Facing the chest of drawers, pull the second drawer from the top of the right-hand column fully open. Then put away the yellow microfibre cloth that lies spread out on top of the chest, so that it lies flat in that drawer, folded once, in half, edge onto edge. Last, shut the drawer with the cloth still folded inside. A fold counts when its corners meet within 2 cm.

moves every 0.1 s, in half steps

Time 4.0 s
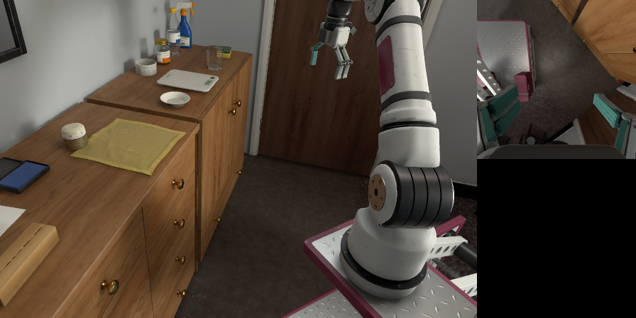C534 R579597534500600501450499587120e582527447

R502498499
R497504495498502501500
R486514488498504504500
R467532477497510507500
R450552464495516511500
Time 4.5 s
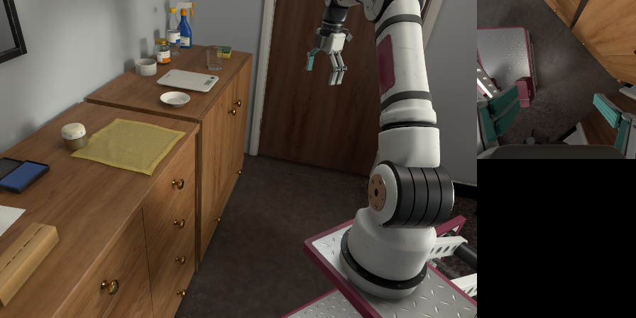C534 R576601531497600499453499588120e581527446

R437566456494518512500
R431572451493520515500
R431572451493520515500
R433572449492520513500
R428572450490520514500
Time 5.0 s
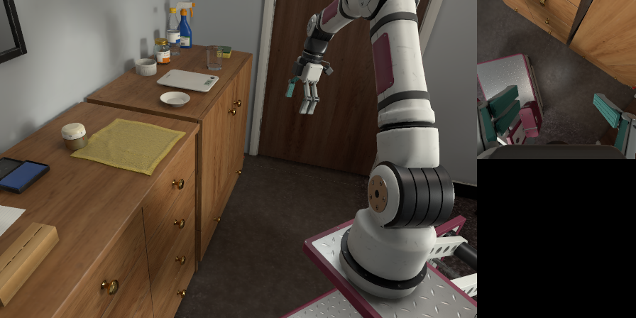C534 R555623518483598494472501596120e577525444

R430572452490520514500
R432572452490520514500
R430574449489520515500
R431572451488520514500
R431572451489518512500
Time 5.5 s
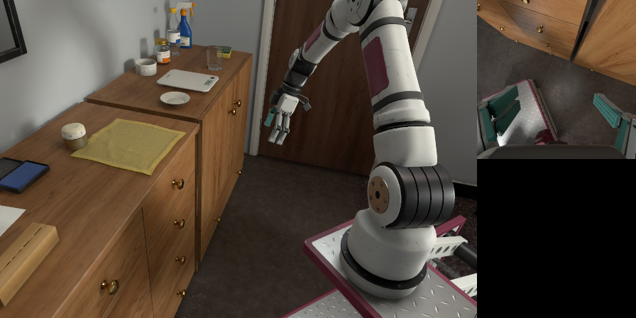C534 R535645505469594489491509599120e573529447

R432572452489518512500
R432570452486520512497
R430574449485520513500
R430574452488518514488
R432570452486518512500
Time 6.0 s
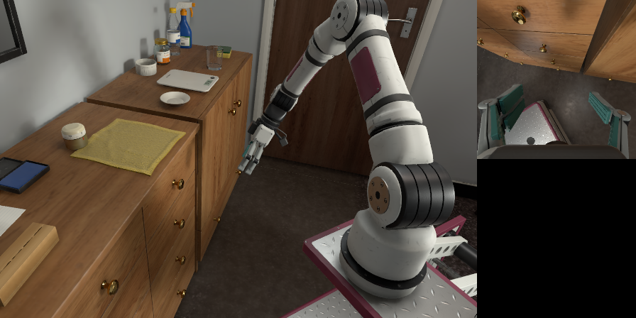C534 R515666492456588484506521598108e569540456

R431570451486518512484
R431572451485518513500
R432572452484518511480
R433570454485516510500
R433566454486516512490
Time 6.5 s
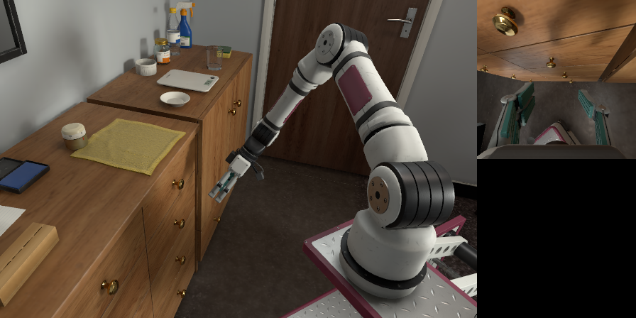C534 R496686479445581479519536591075e567559466

R449552465488514511500
R466534475492510506500
R482516488496504505500
hold
hold
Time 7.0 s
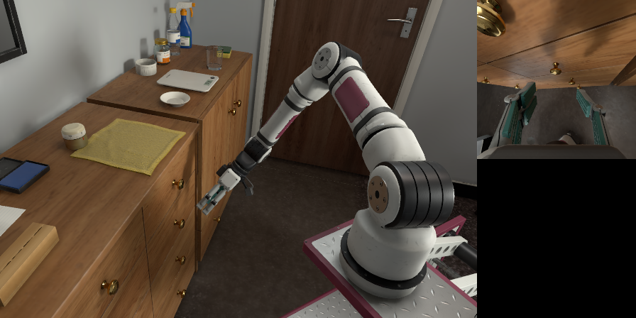C534 R489694475440577478523542588072e568572470

R502496499500500500500
R502498499500500500497
R496502498
R488510496500500500493
R473522492
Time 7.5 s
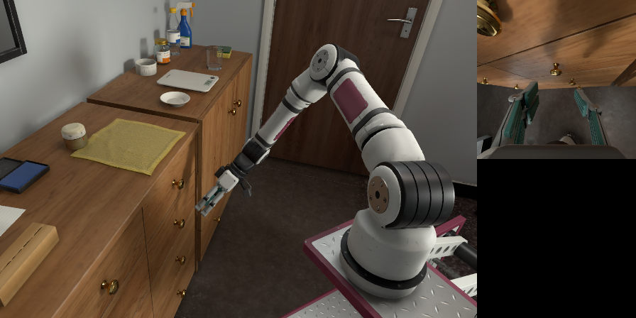C534 R487696474440577478523543588065e567573470

R460536489500500500496
R454544486
R451548486
R459540487
R471524491
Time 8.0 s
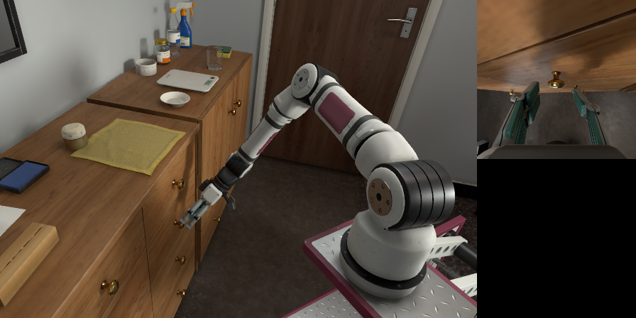C534 R476707471440577478522543588061e557586470

R485510496
R494502499500500500497
R502498499
hold
hold
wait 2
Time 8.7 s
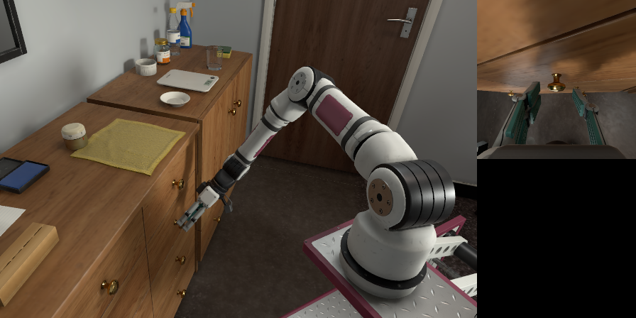C534 R473709471440577478522543588058e555588470

hold
R503494500
R503492500
hold
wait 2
R493502497501500502491
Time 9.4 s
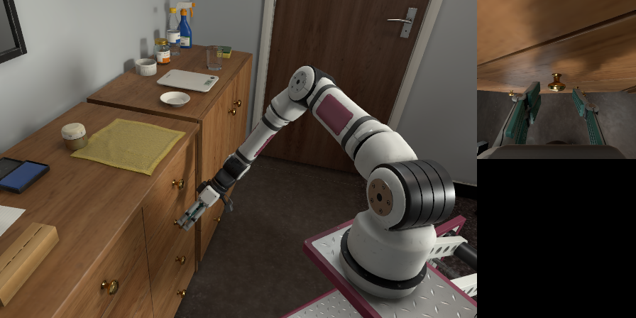C534 R474709471440577478523543588058e555588470

R486508498
R485508496
R488504496
hold
R500498500
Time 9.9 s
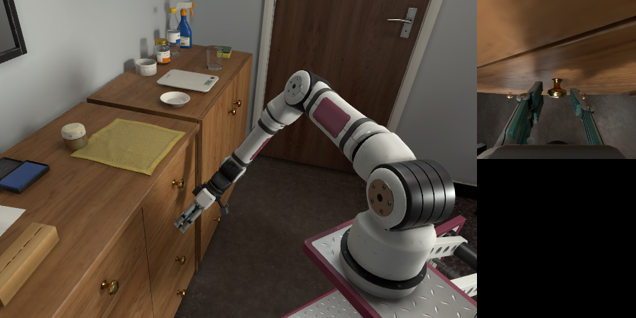C534 R470711470440577478522543588049e553590469

R502496499500500500460
R502496499500500500460
R500496500500500500460
R500496500500500500464
hold
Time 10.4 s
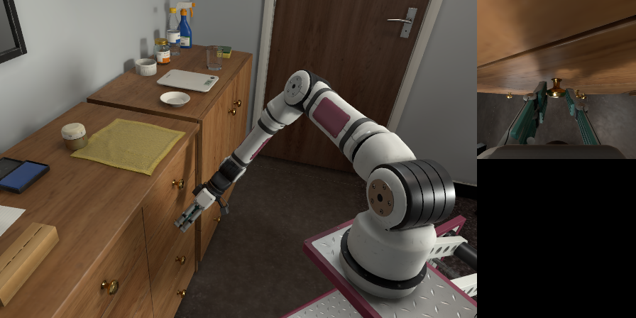C534 R470711470440577478522542588034e552590469

hold
R505496497
R514496495
R535496490
R562496484
R587494478
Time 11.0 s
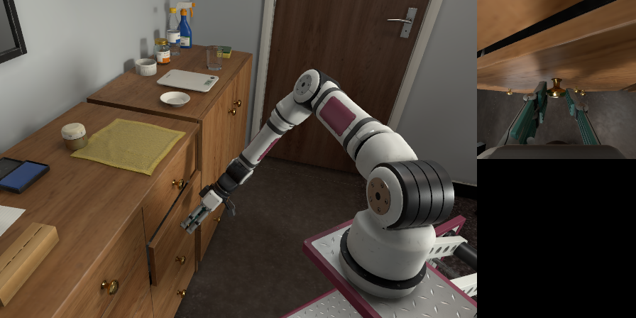C534 R478711468439577479523542588034e559590471

R599494474
R599494474
R600494476
R602494475498500501500
R602494475
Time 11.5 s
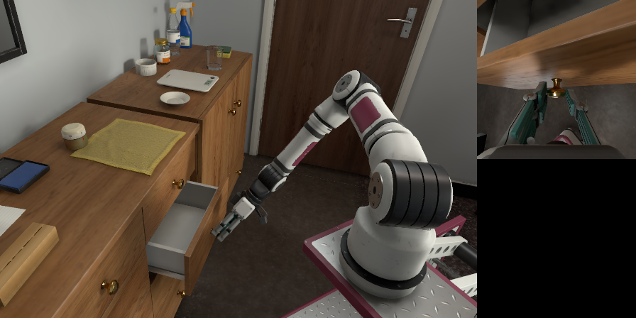C534 R504711462440577480523541588034e587591475

R602492475
R600492476
R600492476500500500500
R600492479
R602492478
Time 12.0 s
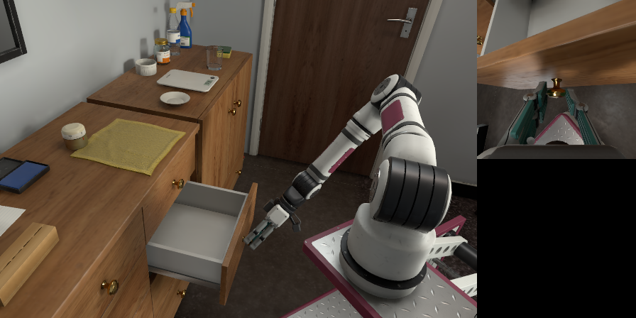C534 R530712455440577480523541588034e612591471

R600492479501500502500
R591494480
R579494484501502504500
R554494489
R527494496
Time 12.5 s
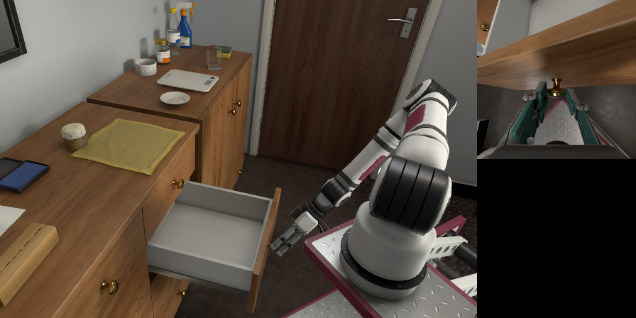C534 R548712450438576480522541588034e631590463

hold
hold
R507494503
R512494499
R516494499
R516494499
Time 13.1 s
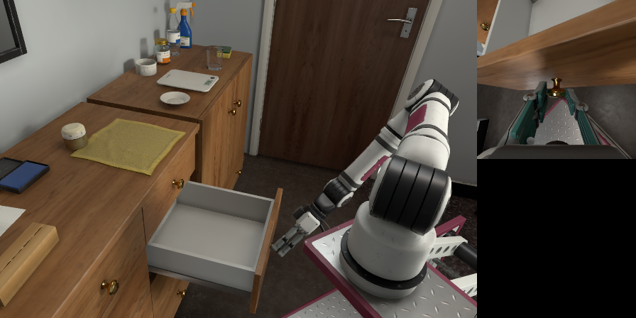C534 R550712449438576480522541588034e632590462

R516494499
R516494499
R516494499
R516494499
R519494499
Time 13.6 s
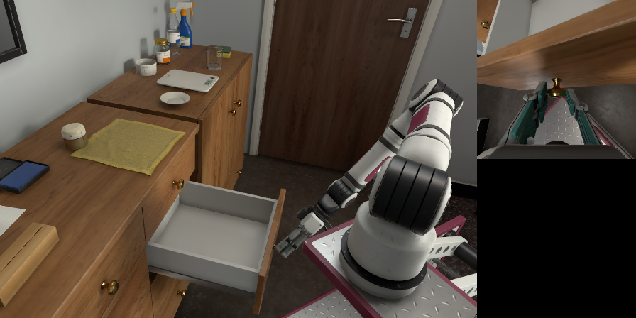C534 R553712449438576480522541588034e634589461

R519494499
R516494499
R518494497
R502496499
R501496502
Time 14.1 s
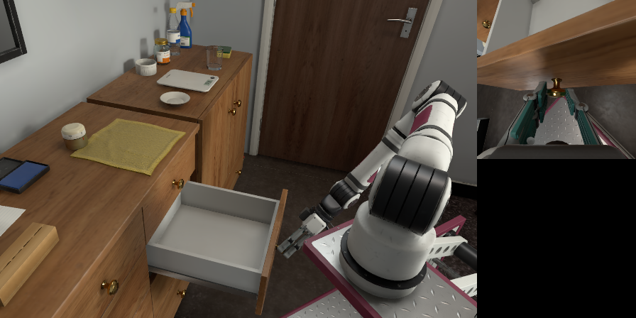C534 R554712448438576480522541588034e635589460

hold
hold
hold
hold
R501496502500500500526
R502494503
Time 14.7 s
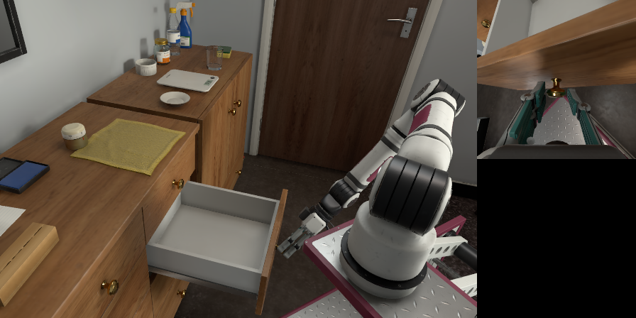C534 R554712449438576480522541588040e634589461

hold
hold
hold
R508488501
R518474505
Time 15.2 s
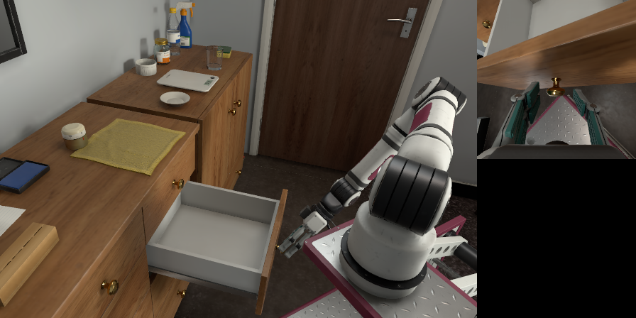C534 R555710449438576480522541588060e634587460

R527448508502500499500
R531418510502500496500
R523394508503500493500
R506384505504498492500
R483386504506498491500
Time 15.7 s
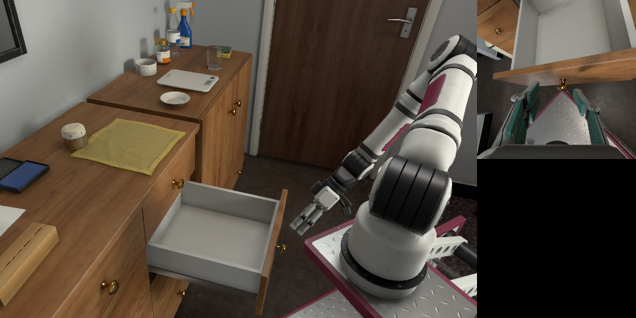C534 R560685451443580483525537590060e632560454

R463390506506498488500
R438400509506498488500
R416414513506498488500
R402426517506498488500e370416474
R398432518508498490500e363424464
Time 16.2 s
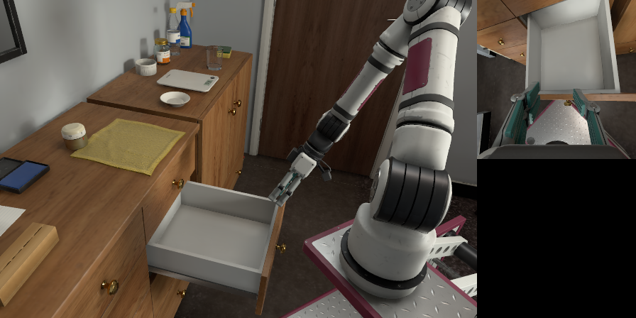C534 R539661455453587488527528592060e605530446

R398434518508498490500e367434454
R399434517506498488500e374442442
R399434517506498488500
R398434518506498488500
R398434518508498490500
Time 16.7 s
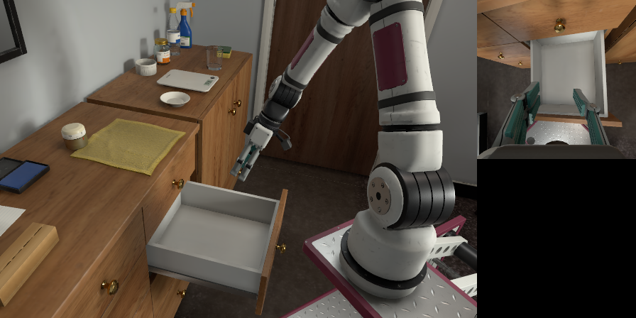C534 R514645459462592492528520594060e570515430

R399436517508498490500
R398434518508498487500
R396432519508498487503
R398434518506498488500
R398434518506498488511
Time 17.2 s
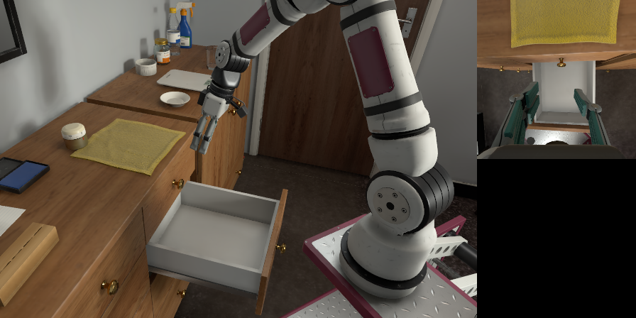C534 R483626465474597497528510596066e550514418

R395434517506498488500
R401436518508500490520
R398434518508500490500
R398432518506498488529
R402436517506498488500
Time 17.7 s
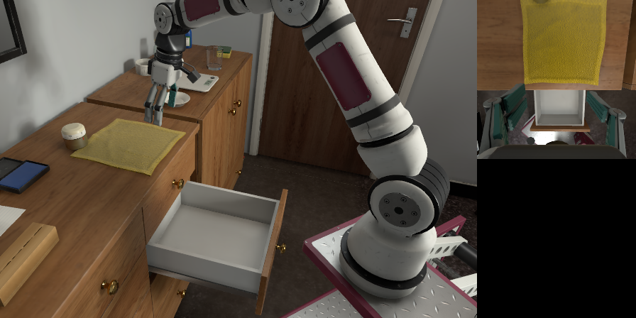C534 R454608470486599503527501596112e532523416

R409442517508498490500
R429452513505498494507
R451466510504498495500
R473478507
R490490502
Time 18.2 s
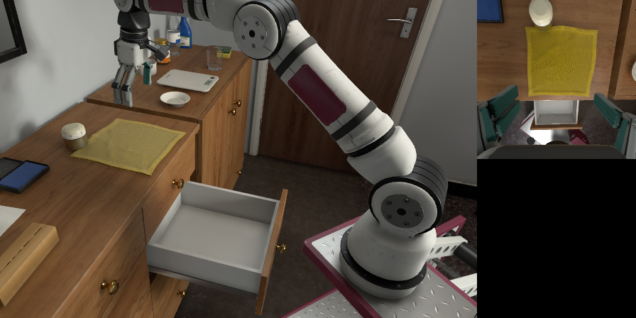C534 R439599473492599506526496597120e517539419

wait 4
R503496500
hold
hold
R504496499
hold
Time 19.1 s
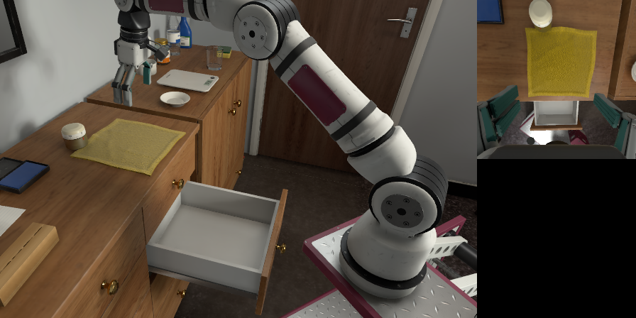C534 R440599473491599506526496597120e517539419

hold
R487502499502500506497
R470512499503500515489
R443526496504500527500
R422536496506500537492
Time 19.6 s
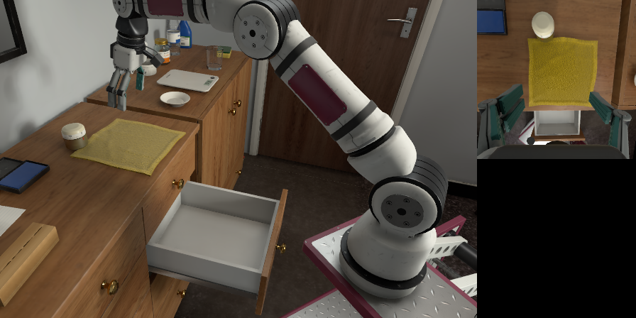C534 R433602473481598508526497597109e517539419

R409544495508500543500
R404544496509498545492
R407544497508498543500
R414548499508500539500
R429552503507500527500
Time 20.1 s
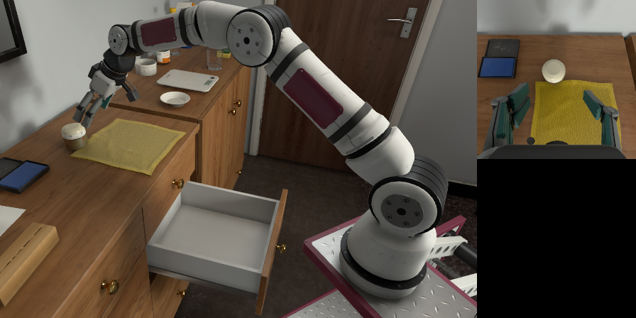C534 R407616473447584515526500597093e513544421

R447550505502500513500
R463540506
R475530506
R490514502
R498502501501500502500
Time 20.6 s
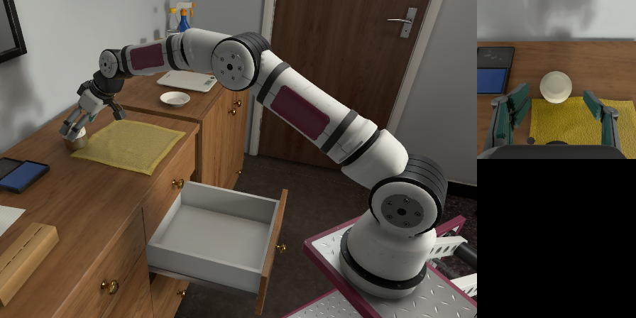C534 R398627474443580515526500597093e507557423

hold
hold
R496504501501500502497
R485516503502500503493
R476528504
